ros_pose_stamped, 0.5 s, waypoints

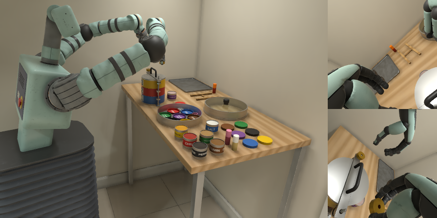R 614 7 243, 14 -12 -98, 66 75 0, 22, tips 11 22 105, 20 57 105, 6 57 105. L 643 158 247, 0 0 -100, -100 9 0, 34, tips 13 -16 105, 20 -63 105, 6 -62 106. Base. Camera -84 -1036 503, 52 76 -38, 83 -56 3
right_pose: {position: {x: 0.6135, y: 0.0068, z: 0.2430}, orientation: {x: 0.354, y: 0.931, z: -0.033, w: 0.087}}
right_gripper: {position: 0.0220}
right_thumb: {thumb_x: 0.0114, thumb_y: 0.0225, thumb_z: 0.1047}
right_index: {index_x: 0.0198, index_y: 0.0571, index_z: 0.1048}
right_middle: {middle_x: 0.0060, middle_y: 0.0570, middle_z: 0.1051}
left_pose: {position: {x: 0.6430, y: 0.1581, z: 0.2475}, orientation: {x: 0.676, y: -0.737, z: 0.000, w: 0.002}}
left_gripper: {position: 0.0340}
left_thumb: {thumb_x: 0.0127, thumb_y: -0.0159, thumb_z: 0.1048}
left_index: {index_x: 0.0200, index_y: -0.0626, index_z: 0.1054}
left_middle: {middle_x: 0.0058, middle_y: -0.0625, middle_z: 0.1057}
base: {forward: 0.0000, left: 0.0000, turn_left: 0.000}

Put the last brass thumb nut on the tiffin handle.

right_pose: {position: {x: 0.6182, y: 0.0046, z: 0.2405}, orientation: {x: 0.354, y: 0.931, z: -0.033, w: 0.084}}
right_gripper: {position: 0.0069}
right_thumb: {thumb_x: 0.0133, thumb_y: 0.0305, thumb_z: 0.1027}
right_index: {index_x: 0.0192, index_y: 0.0541, index_z: 0.1047}
right_middle: {middle_x: 0.0058, middle_y: 0.0525, middle_z: 0.1035}
left_pose: {position: {x: 0.6475, y: 0.1560, z: 0.2450}, orientation: {x: 0.676, y: -0.737, z: -0.002, w: 0.003}}
left_gripper: {position: 0.0343}
left_thumb: {thumb_x: 0.0129, thumb_y: -0.0152, thumb_z: 0.1048}
base: {forward: -0.0161, left: 0.0121, turn_left: -0.026}
